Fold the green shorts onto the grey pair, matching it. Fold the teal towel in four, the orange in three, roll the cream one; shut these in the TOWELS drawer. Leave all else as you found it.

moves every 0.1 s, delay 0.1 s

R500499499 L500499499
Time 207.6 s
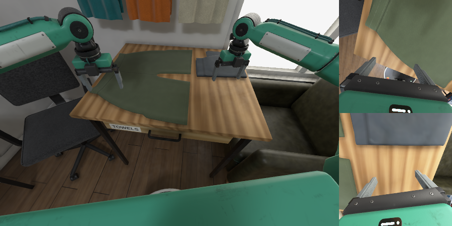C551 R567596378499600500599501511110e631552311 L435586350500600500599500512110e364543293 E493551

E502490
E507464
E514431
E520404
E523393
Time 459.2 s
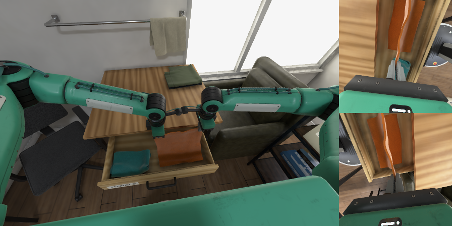C549 R537636340499600510486490599003e626569314 L486636332498599510514510402004e400552316 E491549

R497513513502500500500e495504505 L497514514501500500500
R497513514e494506505 L497514514
R497513515501500500500 L497513515502500500500
R497514514 L497514514
R497514513 L497514513
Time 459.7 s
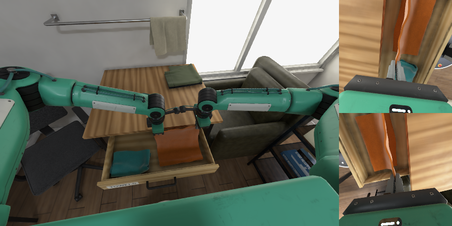C549 R536643348499599511486488598003e623570317 L484643341498599512514512402004e401556316 E491549

R497512513501500500500 L498512513501500500500e505505502
R497511512 L498511512
R498510510501500500500 L498510510501500500500
R498508508 L498508508
R498506506501500500500 L498506506501500500500
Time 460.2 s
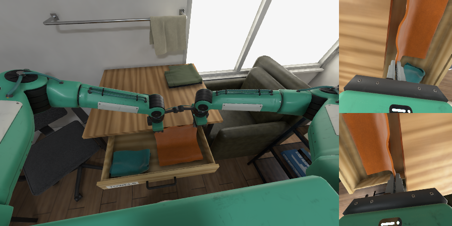C549 R535648354499599513486487598003e621573318 L484648347498599513514513402004e402558317 E491549

R498502503
R499500501 L499500501501500500500
hold
hold
hold
hold
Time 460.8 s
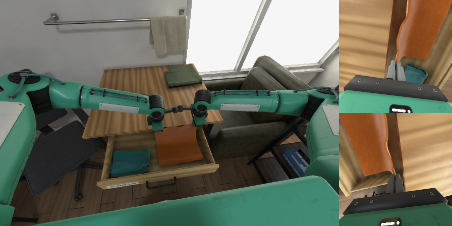C549 R535649355499599513486487598003e620573319 L483649348498599514514514402004e403559317 E491549

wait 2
R500500500e499498500 L500501500
R501502502501500501500e498498500 L501503502
R501505503 L502505503
R501507502 L501507501
R501507498501500500500 L501508497501500499500
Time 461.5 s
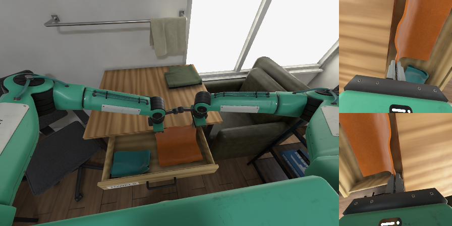C549 R535652357498599514486486598003e620575318 L484652350498599514514514402004e404561317 E491549

R501509493502500500500 L501510492502500500500
R501511488503500500500 L501512488503500500500
R501512486503500501500 L501513486503500500500
R501514484503500501500 L501514484503500500500
R502514483503500500500 L502514483503500500500
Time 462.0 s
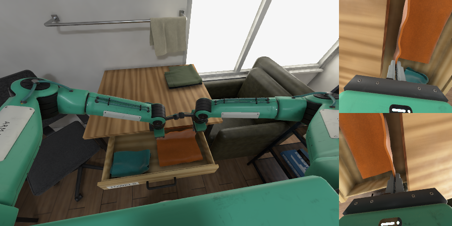C549 R536659352497598518486482597003e622578316 L485659345498598518514518403004e405566317 E491549

R502515482503500500500 L502514482503500501500
R502514483503500501500 L502514482503500501500e506508501
R502513483503500501500 L502513483503500500500
R502512483503500500500 L502512483503500500500
R502511484503500500500 L501511484
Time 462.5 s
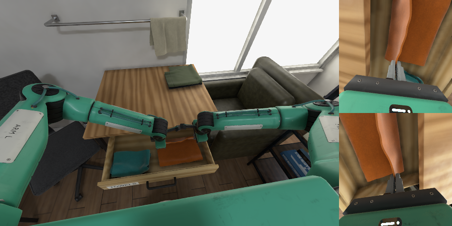C549 R537666344496597523487477596003e624582313 L486666337497597523514523404004e406569317 E491549

R502510485 L501511485502500500500
R502510485502500501500 L502510485502500500500
R502510485502500500500 L502509484502500500500
R502509485502500500500 L502509484
R501509485502500500500 L502509485502501500500
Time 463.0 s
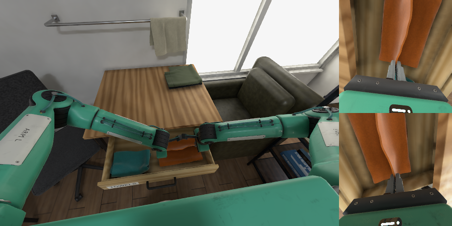C549 R539673336496596526487473595003e626587309 L487673328497596527514527405004e408576317 E491549

R502509485502500500500 L502509485502500501500
R502508486502500500500 L502508485502500501500e506508500
R502507487502500501500 L501507487e505506500
R501506488502500501500 L501506488501500500500e504505500
R501505490 L501505490502500500500
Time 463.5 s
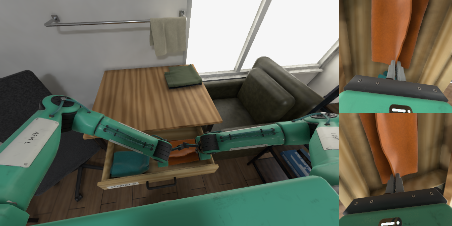C549 R540677329495595529487470595003e627590306 L488677322496596529513529405004e411580317 E491549

R501503493501500500500 L501504493
R500502496501500500500 L500502496
Re498498503 L499500498
hold
hold
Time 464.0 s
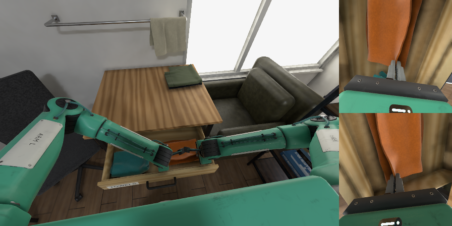C549 R540680326495595531487469594003e628591306 L489679319496595531513531406004e412582317 E491549

hold
R501499499
R502499499500500499500 L500500499
R502499499
R502499499500500499510 L500500499500500499505
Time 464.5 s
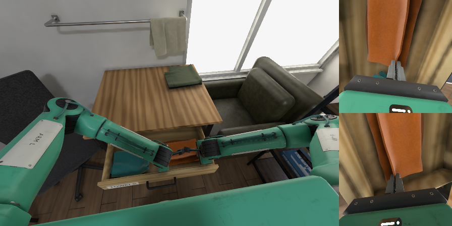C549 R541680326496595530487469594003e628591306 L489680319496595531513531406004e412582317 E491549

R502499498500500500506 L500499499
R500498498501500500511 L500499498500500500511
R500498498 L500498498
R500497497 L500497498
R500495496499500500500 L500495496
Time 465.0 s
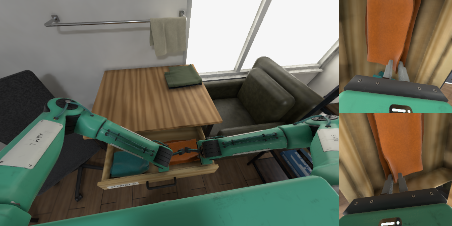C549 R542679326496595531487469594016e629591305 L489679319496595530513531406016e412582317 E491549

R500492494 L500493494
R500490493 L500490492499500500500
R500489492499500499500 L500488492
R500487491 L500487492499500500500
R500486492499500500503 L500487492498500500503
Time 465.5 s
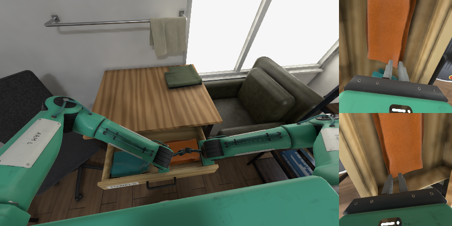C549 R542674322496596529486471595016e630589304 L490674315496596529513529405016e412580317 E491549

R501485492498501500500 L500486492
R501485494 L500485494499500500503
R500482500 L498482499
R499479506500499500503 L495479504
R499477510 L491477509e489478501
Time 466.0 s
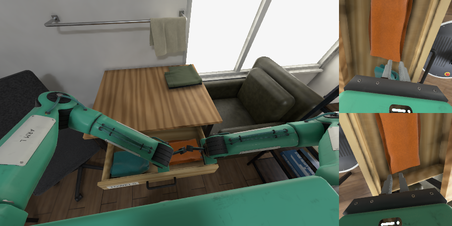C549 R542666321496596528487472595022e632586304 L489667314496596527513528405020e410577318 E491549

R500474513 L490475512500500500504
R500473514 L489473513
R500473515500500499504 L488473513
R500472516 L487473515
R499473516e499483506 L487474515500499500504
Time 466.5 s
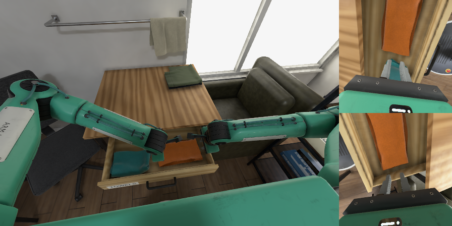C549 R543651330497596527486473595026e634577305 L483651322496596527513528405024e401562317 E491549

R500476515 L489476513
R500478514500500500504 L490478512
R500482511 L491482510
R500485508 L493486507
R499491504 L496492504
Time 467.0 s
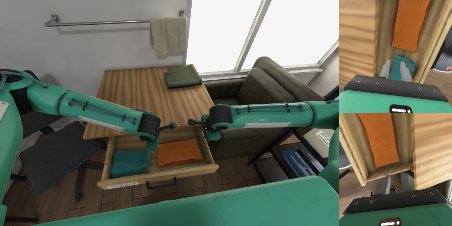C549 R543641337496596527486473595030e634571306 L479641328496596527514527405028e395554314 E491549

L498497500500500500503e500495500
hold
hold
hold
hold
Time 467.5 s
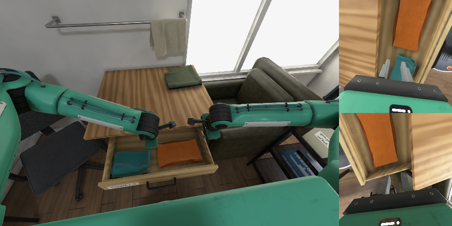C549 R543642337496596527486473595030e634571306 L478642328496596527514527405031e395555314 E491549

hold
B502499500
B508497500
B516494500
B525490500
B533487500
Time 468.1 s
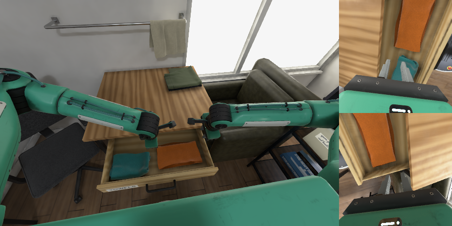C549 R543642338497596527486472595030e634572306 L479642329496596527514528405031e395555314 E491549

B540484499
B546482499
B551480500
B555479500
B558478500
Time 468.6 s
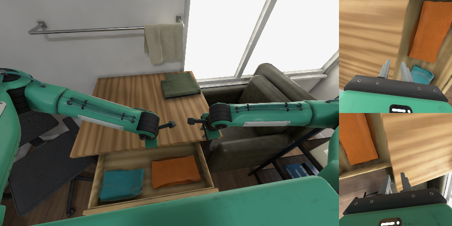C549 R543642337496596527486473595030e634572307 L478642328496596527514527405031e395555315 E491549

B559477499
B559477499
B557478500
B554479500
B550481500
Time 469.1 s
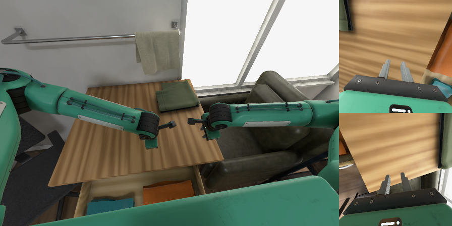C549 R543642337496596527486473595030e634571306 L478642328496596527514527405031e395554314 E491549

B545483499
B539485499
B531487500
B523491500
B515494500
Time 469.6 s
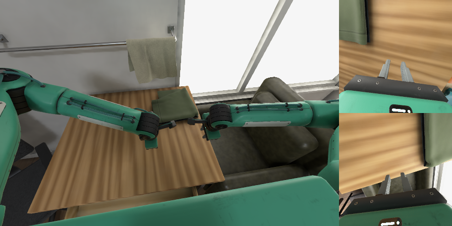C549 R543642336496596527486473595030e634571305 L478642327496596527514527405031e395554313 E491549

hold
hold
hold
hold
hold
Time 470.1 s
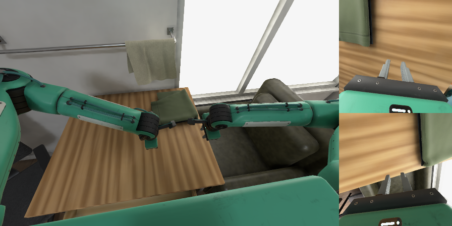C549 R543642337496596527486472595030e634571307 L478642328496596527514528405031e395555315 E491549

R498498502499503502503 L498499502500497497503
R497495502499506505507 L496497503501494494506
R496492504499509507500 L495495504501491492500
R496492506498511509510 L495494505501489491503
R495492507497513510500 L494494507500487489500
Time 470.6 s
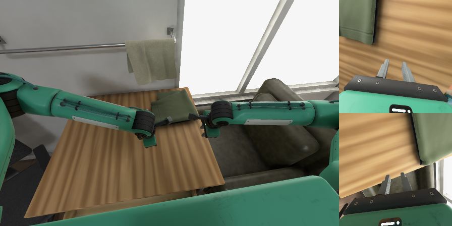C549 R542640339491596526498474596037e635571305 L477641330502596528526526407040e390556312 E491549

R495492509497513510504 L494495508500487488504
R494492509497513510500 L493495509500487488500
R494491509496514511500 L494494509499487488500
R495491509496514511500 L494494509499487488500
R495492509495513510500 L494494509498487488500
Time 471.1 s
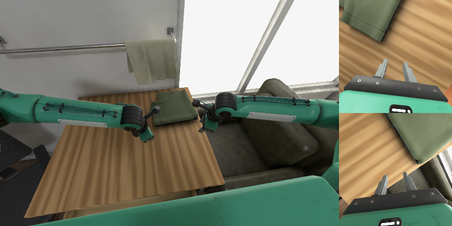C549 R539635345478595523530484594044e638571302 L474638335517594529555516418044e377561303 E491549

R495492509495513510500 L494494510498487488500
R495492510495513510500 L494495510498487488500
R495492510495513510500 L494495510497487487500
R494492510494513510500 L494495510497487487500
R494492510493513510500 L494494510497487488500
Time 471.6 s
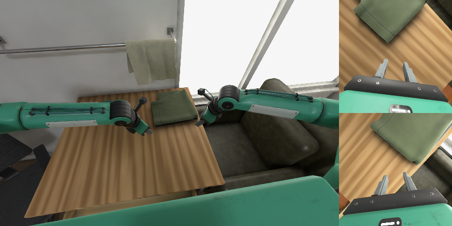C549 R537631351466592521553501585044e639572301 L471635341531590530575497433044e368566296 E491549

R495492510493513510500 L494494510496487488500
R495492510493513509500 L494495510496488488500
R495492510493513509500 L494495511496488488500
R494492510493512510500 L494495510495488487500e492504491
R495493510492512510500e499502502 L494494511494488487500e491503491
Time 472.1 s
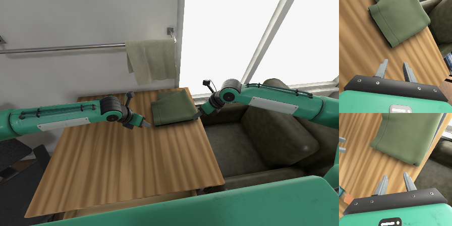C549 R534627357454587518570522568044e639572300 L468632347543584532585474454044e363569289 E491549

R495493510491512509500 L495494511494489488500
R495492511491512509500 L495494510494489488500
R494493510491512509500 L495495510494489487500
R495493510491511509500 L494495511493489487500
R495493511491511509500 L494495511493489488500
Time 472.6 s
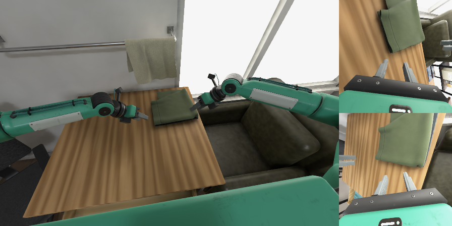C549 R532623362445582515577543548044e638572301 L465629353554578532584452474044e360571285 E491549

R495494511491511509500 L495495511493490488500
R495494510490511509500 L495495511493490487500
R495493511489511509500 L495495511492490487500
R494493511489511509500 L495496511491491488500
R494493511489510509500 L495495511491491488500
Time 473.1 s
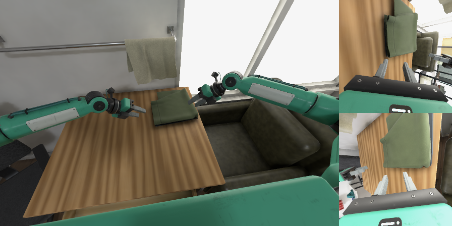C549 R529620369433574513574564519044e636575303 L462627360566568532572430500044e358576281 E491549

R495494511489510508500 L495495511491491487500
R495494510489510508500 L495495511491491487500
R495494510488510509500 L496495511491491487500
R496494511488509509500 L496495511491492488500
R496494511488509508500 L495496511490492488500
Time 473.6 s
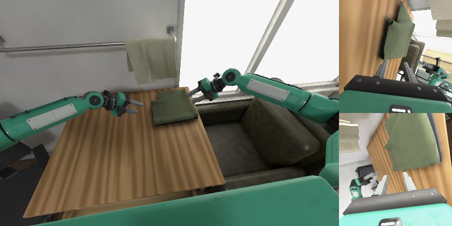C549 R527617376424565511564576491044e634577305 L460625367575557533552418524044e358582279 E491549

R495494511488509508500e493503507 L495495511490493487500e504510501
R494494511487509508500e492503508 L496495511490493487500
R495494512487508508500 L496495512489493487500
R496495511487508508500 L495496511489494488500
R496495511487508508500 L495496511489494488500
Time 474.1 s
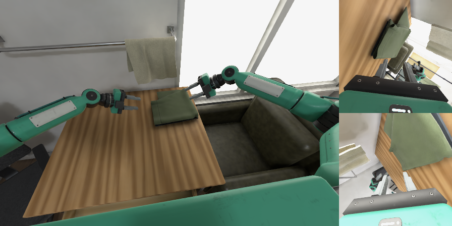C549 R524614383417555509548579463044e631579308 L457622373583545533527416546044e360587279 E491549

R495495511487507508500 L496496511489494487500
R495494512486507508500 L496496512489495487500
R495495512486507508500 L496496512488495488500
R496495511486506508500 L496496512488495488500
R496496511486506507500 L496495511488496487500
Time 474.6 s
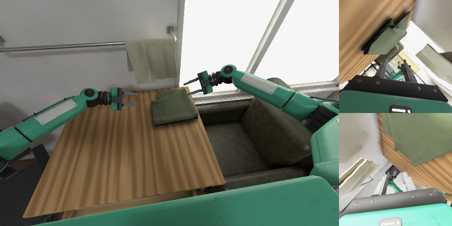C549 R522612389410544507530572438044e626583311 L455621380589532533503424565044e363593280 E491549

R496495512486506507500 L496496511488496487500
R495495512485505508500 L496496512488496488500
R495495511485505508500e487504509 L496496512488497488500e515516506
R496496511485505507500 L496496512488497487500e518520506
R496496511485504507500 L496496512488498487500e519520506
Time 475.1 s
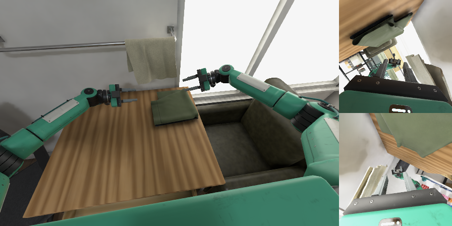C549 R520610396406532505514555418044e621586314 L453619387593518532483443580044e369601282 E491549

R496496512485504508500e483512508 L496496512487498488500e520518508
R495496512485504508500e482516507 L496497512487498488500e520517508
R496496512485504507500e480517506 L497496512488499487500e521515509
R496496512484503507500e479517507 L497497512487499487500e523514510
R496497512484503507500e477516507 L497496513487500488500e524512511
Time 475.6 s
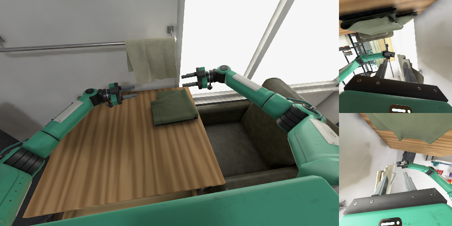C549 R518609403402520504502530405044e612593318 L451618394595504532471469591044e379609285 E491549

R496497512485502507500e477515507 L497497512488500488500e524511512
R496497511486502507500e477514507 L497497511488500488500e524509512
R496496510486502506500e477513506 L497497510489501489500e523506512
R497497508488501505500e479511505 L498496509491501491500e520502512
R498498506491500504500e481509505 L499497507493501493500e517501510
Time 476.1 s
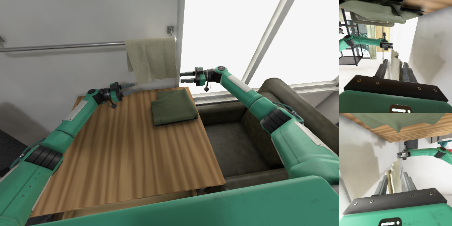C549 R516608410400509503497504400044e602600320 L449617400595491531469496595044e390613290 E491549

R498498503495500502500e487506503 L500498503496500496500e512501507
hold
hold
hold
R497499499500500500497 L502498500500500500497
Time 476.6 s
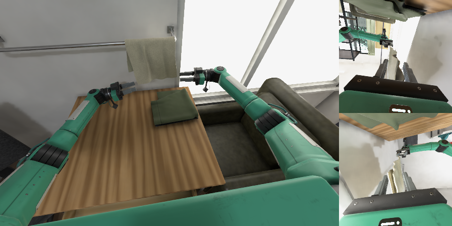C549 R516607411400507503497500400044e600601321 L449616401594489531469500595044e392614291 E491549

R494499500500500500494 L505497502500500500496
R490499501 L509497503
R489500501501501500497 L510496503500500501500
R487500501 L511496503
R487499500500500500497 L512495503500500500496
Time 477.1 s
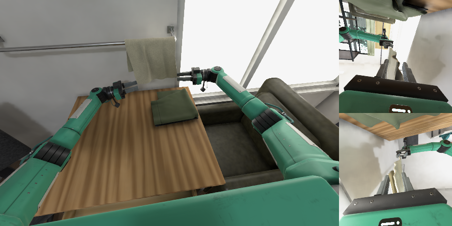C549 R511608412400507504496500400035e597602322 L454615403595490531469500595040e395613293 E491549

R486499500 L512496503
R488499499 L511496503
R489499498 L510497501500501501500
R489499496501500501500 L510498500
R488499495501499501500 L509498500500502500500
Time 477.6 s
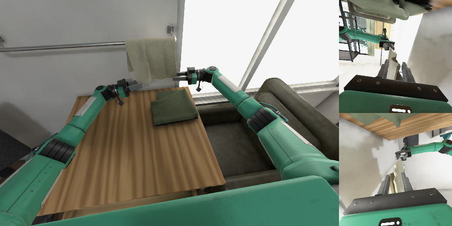C549 R504608412400507503497500400032e593603323 L460614405595490530470500595036e398612296 E491549

R489499495500499500497 L509498499500503499497
R490499495500499500500 L509497499501503500500
R491499495500499500500 L509498499500502500500
R492499495500498500500 L507498499500502500500
R493499496 L505498499500502500500
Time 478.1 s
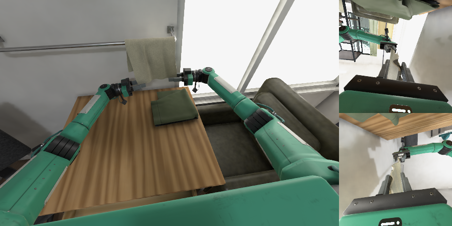C549 R499608410400506501499500400029e590603323 L464614405596490526474500597033e402611299 E491549

hold
hold
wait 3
R500498498
hold
hold
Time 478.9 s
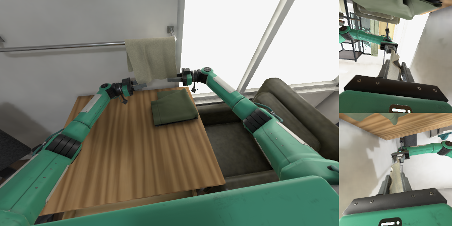C549 R498608409400506500500500400029e590603323 L465614406596490525475500597033e402611299 E491549

R500499499
hold
R500498499500500500492 L500498498500500500491
R500497499
R500497499500500500487 L500497499500500500492
R500497500 L499497499
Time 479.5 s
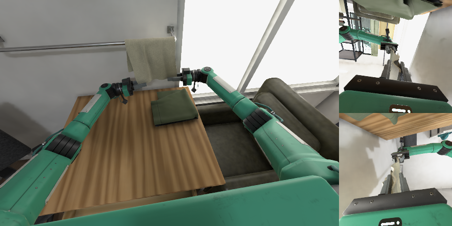C549 R498608410400506500500500400014e590603324 L465613406596490525475500597016e402611299 E491549

R500497500 L499496499
R500497499
hold
hold
R500499499500500500495 L500499499501500500493
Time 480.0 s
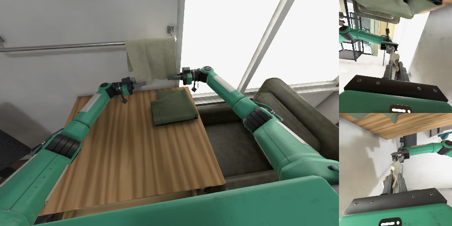C549 R498607410400506500500500400014e590603324 L465613406596490525475500597016e402610299 E491549

hold
L500499498500500500500
hold
hold
hold
R500499499501500500495 L500498499500500500495
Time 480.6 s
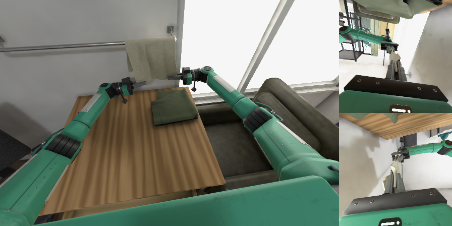C549 R498607410400506500500500400007e590603324 L465613406596490525475500597007e402610299 E491549

Re498496503
hold
L500499498
hold
hold
